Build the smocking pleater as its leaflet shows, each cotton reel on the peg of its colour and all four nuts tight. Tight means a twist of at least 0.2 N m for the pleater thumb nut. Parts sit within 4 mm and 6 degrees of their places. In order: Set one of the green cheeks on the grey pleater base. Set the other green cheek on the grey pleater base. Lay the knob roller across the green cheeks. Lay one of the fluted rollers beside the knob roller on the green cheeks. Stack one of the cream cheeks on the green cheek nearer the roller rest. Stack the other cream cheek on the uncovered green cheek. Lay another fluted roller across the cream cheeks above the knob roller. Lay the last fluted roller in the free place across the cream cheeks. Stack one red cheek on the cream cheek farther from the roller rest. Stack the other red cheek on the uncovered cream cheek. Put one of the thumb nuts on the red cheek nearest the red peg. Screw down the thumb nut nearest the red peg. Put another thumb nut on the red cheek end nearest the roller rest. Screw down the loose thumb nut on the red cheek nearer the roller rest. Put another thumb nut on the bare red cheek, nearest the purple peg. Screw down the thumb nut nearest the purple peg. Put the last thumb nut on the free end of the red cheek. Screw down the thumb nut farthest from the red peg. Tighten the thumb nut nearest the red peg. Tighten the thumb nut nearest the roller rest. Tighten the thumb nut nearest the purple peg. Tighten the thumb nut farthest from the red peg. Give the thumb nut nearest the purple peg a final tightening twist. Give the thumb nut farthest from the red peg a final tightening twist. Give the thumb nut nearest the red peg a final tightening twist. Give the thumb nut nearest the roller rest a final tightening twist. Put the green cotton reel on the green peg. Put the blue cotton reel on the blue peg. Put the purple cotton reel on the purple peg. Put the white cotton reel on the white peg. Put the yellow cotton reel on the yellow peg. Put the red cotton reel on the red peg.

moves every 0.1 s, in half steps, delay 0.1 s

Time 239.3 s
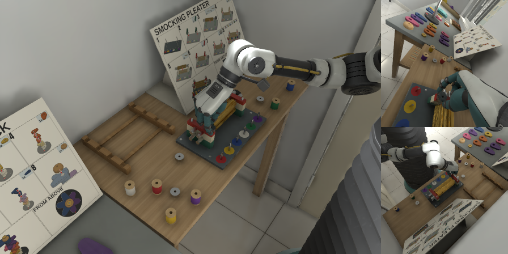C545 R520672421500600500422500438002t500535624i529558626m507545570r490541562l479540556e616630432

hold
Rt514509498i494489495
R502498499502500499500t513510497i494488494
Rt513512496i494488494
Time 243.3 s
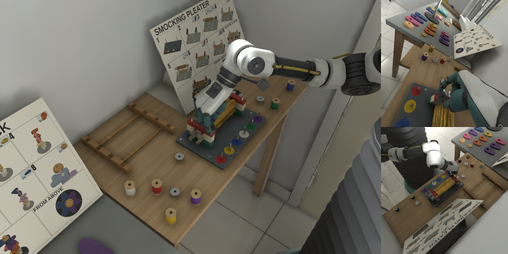C545 R519672421500600500422500438002t501535624i528558626m507545570r490541562l479540556e616630432

R502498499t513509498i493489495
Rt514510497
Ri494488494
Rt513513496i494487494
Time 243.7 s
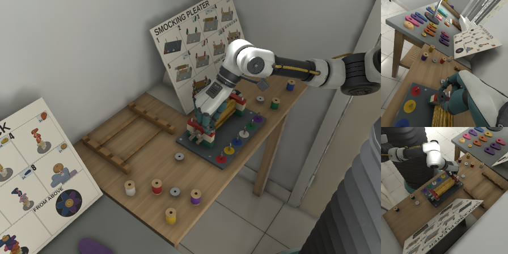C545 R519672421500600500422500438007t505531624i524561626m507545570r490541562l479540556e616630432

Rt513514495
Ri497485495
hold
Rt503497500i499502500
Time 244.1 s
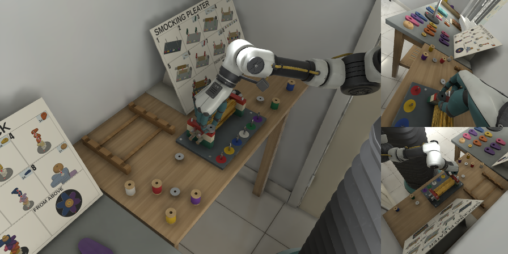C545 R519672421500600500422500438011t512529624i516563625m507545570r490541562l479540556e616630432

Rt501495500i499504500
Rt499495500i501504500
Rt494498500i507501500
Rt488503500i512497500
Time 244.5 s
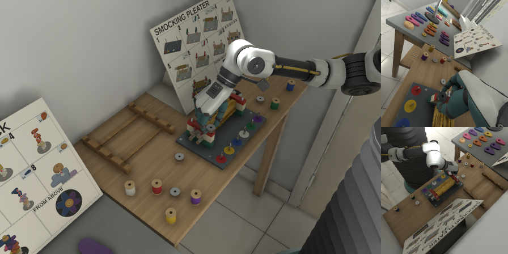C545 R520672421500600500422500438017t513524624i516567626m507545570r490541562l479540556e616630432

Rt486507500i514493500
Rt491509500i509492499
Rt499510500i501491499
Rt508513499i494487497
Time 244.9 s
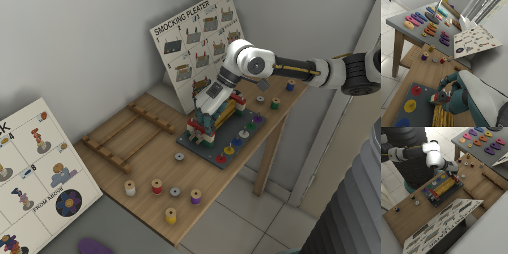C545 R520672421500600500422500438007t499531624i531560625m507545570r490541562l479540556e616630432

Rt512514498i492485495
Rt513508499i493488496
hold
Rt513509498i493489495
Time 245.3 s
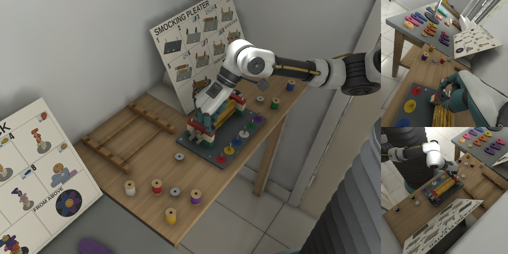C545 R519672421500600500422500438003t502534624i528558626m507545570r490541562l479540556e616630432

Ri493488494
Rt513511496i493488494
Rt513513496i493487494
Rt513514495
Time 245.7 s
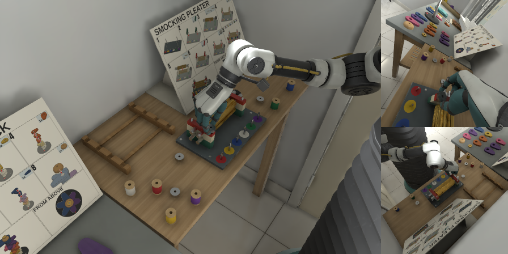C545 R519672421500600500422500438009t507530624i523561626m507545570r490541562l479540556e616630432

Ri496485495
Ri499485495
Rt502499500i498501500
Rt500496500i499504500
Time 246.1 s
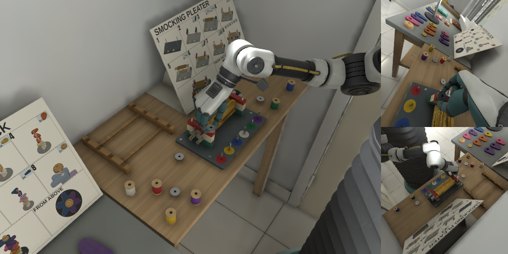C545 R519672421500600500422500438011t514528624i516564626m507545570r490541562l479540556e616630432

Rt500496500i500504500
Rt496498499i504502499
Rt490501500i510499500
Rt486505500i514495500
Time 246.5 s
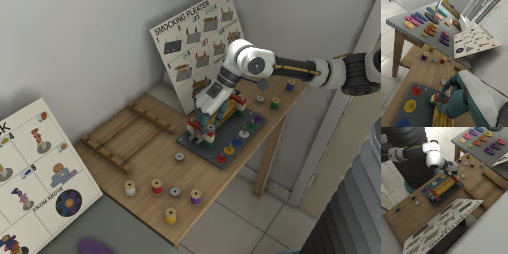C545 R520672421500600500422500438017t511524624i518567625m507545570r490541562l479540556e616630432

Rt487508500i512493500
Rt496509500i505491499
Rt505512499i496488497
Rt512514498i492485496
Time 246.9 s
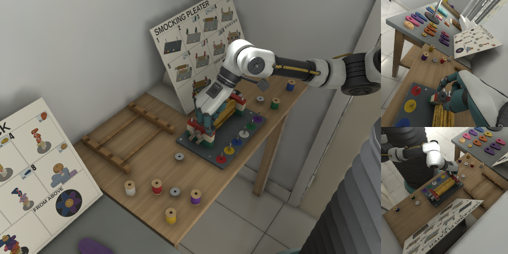C545 R520672421500600500422500438005t499532624i531559625m507545570r490541562l479540556e616630432

Rt513509499i493488496
hold
Rt512509499i493489496
Rt513510498i493489495
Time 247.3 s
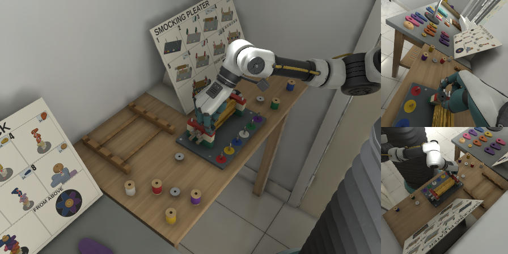C545 R519672421500600500422500438003t503533625i528558625m507545570r490541562l479540556e616630432

Rt513511497i493488495
Rt513512496i494488494
Rt513514495i494487494
Ri495486494
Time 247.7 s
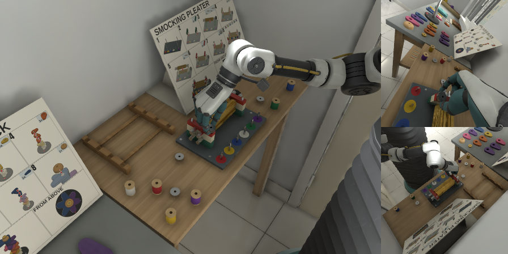C545 R519672421500600500422500438009t508529625i522562626m507545570r490541562l479540556e616630432

Rt510516495i497485495
Rt503500500i497500500
Rt501497500i499503500
Rt500496499i500504499
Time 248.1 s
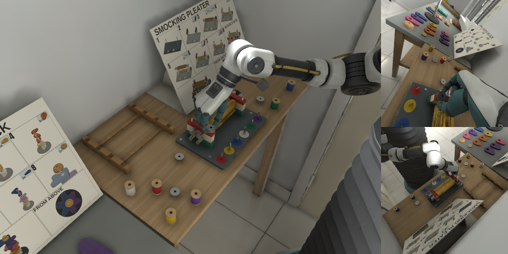C545 R519672421500600500422500438013t514527625i515565626m507545570r490541562l479540556e616630432

Rt498497499i503503499
Rt492500500i508500500
Rt487504500i513496500
Rt486508500i513493500
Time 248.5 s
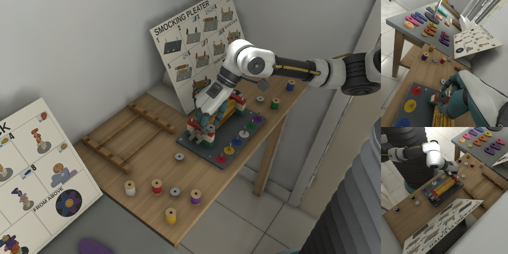C545 R520672421500600500422500438017t509524624i521567625m507545570r490541562l479540556e616630432

Rt492508500i507492500
Rt501510500i499490499
Rt509513499i493486497
Rt512514498i492485495
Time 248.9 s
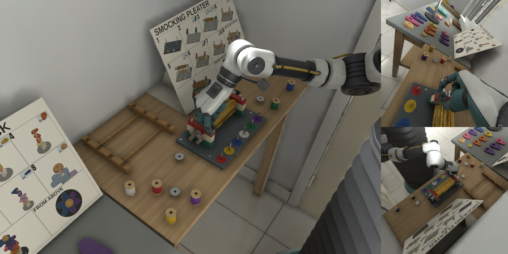C545 R520672421500600500422500438003t500534624i530558625m507545570r490541562l479540556e616630432

Rt513508499i494489496
Ri494489496
Rt513509498i493489495
Rt513510497
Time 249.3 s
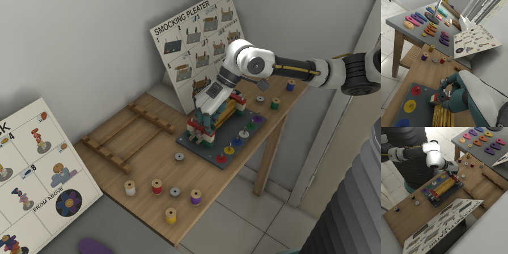C545 R519672421500600500422500438004t503533625i528559626m507545570r490541562l479540556e616630432

Rt513511496i493488494
Rt513513496i494487494
Rt512514495i494486494
Rt510516495
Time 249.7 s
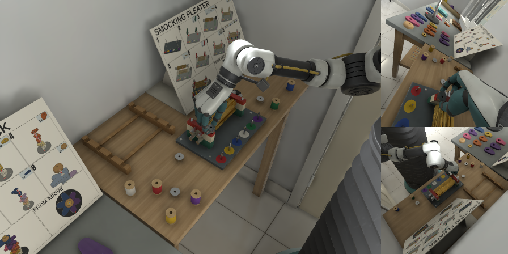C545 R519672421500600500422500438010t510528625i520562626m507545570r490541562l479540556e616630432

Rt509516495i499485495
Rt502499500i499501500
Rt500496500i499504500
Ri501504500
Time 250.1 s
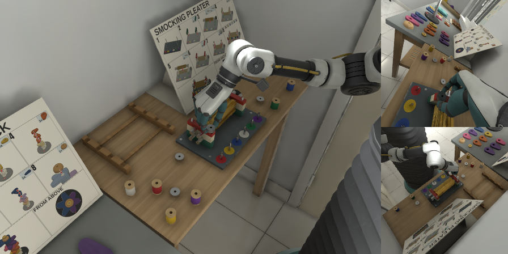C545 R519672421500600500422500438014t514526625i515565626m507545570r490541562l479540556e616630432

Rt494498499i505502499
Rt488502500i511498500
Rt485506500i513494500
Rt489508500i510492500
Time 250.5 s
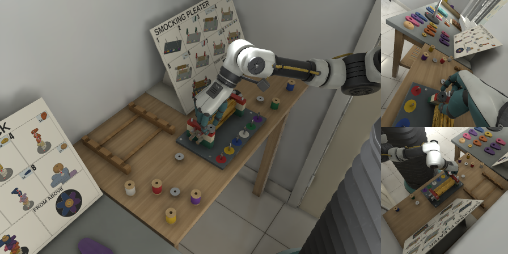C545 R520672421500600500422500438016t505525624i524566625m507545570r490541562l479540556e616630432

Rt498510499i503491499
Rt507513499i496488497
Rt512514498i492486495
Rt513508499i493488496
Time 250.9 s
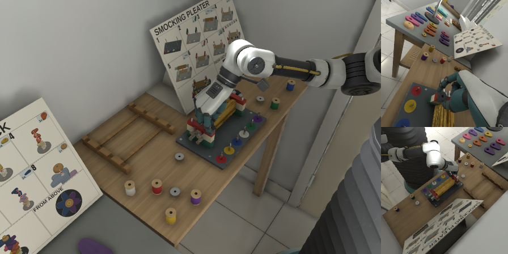C545 R520672421500600500422500438002t501535624i529558625m507545570r490541562l479540556e616630432

Ri494489496
Rt513509499i494489496
Rt512510498i493488495
Rt512511497
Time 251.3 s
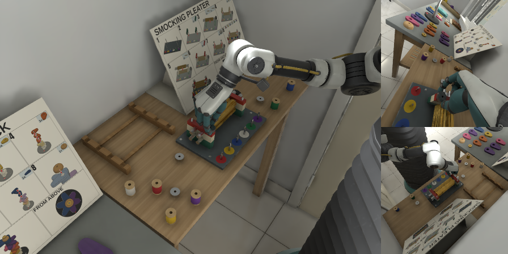C545 R519672421500600500422500438005t504532625i526560626m507545570r490541562l479540556e616630432

Rt513512495i494487494
Rt513514495i495486494
Ri496486494
Rt510516495i498485495
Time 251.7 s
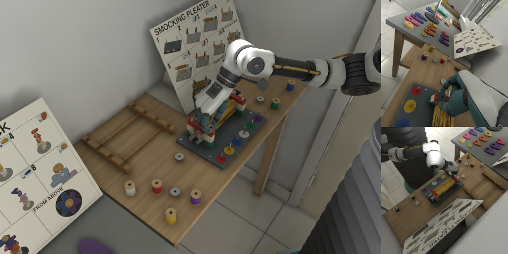C545 R519672421500600500422500438011t511528624i519563626m507545570r490541562l479540556e616630432

Rt503500500i497501500
Rt501497500i498503500
Rt500496500i499504500
Rt497497499i503502499
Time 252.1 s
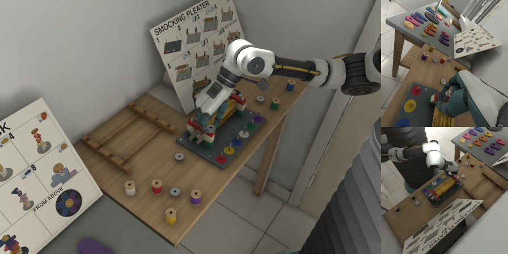C545 R520672421500600500422500438015t514525625i515566626m507545570r490541562l479540556e616630432

R500498497t491500500i509500500
Rt486505500i513496500
Rt486508500i512493500
Rt494509499i506492499
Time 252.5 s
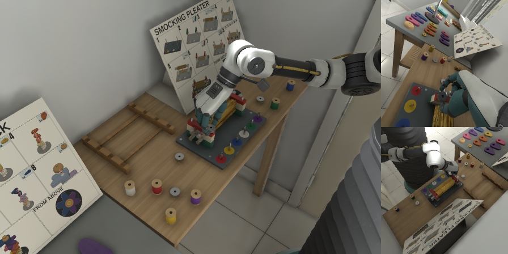C545 R520672421500600500422500438014t503526625i527565626m507545570r490541562l479540556e616630432

Rt503511499i498489498
Rt511514498i493486496
Rt511513498i492485495
Rt513508499i494489496
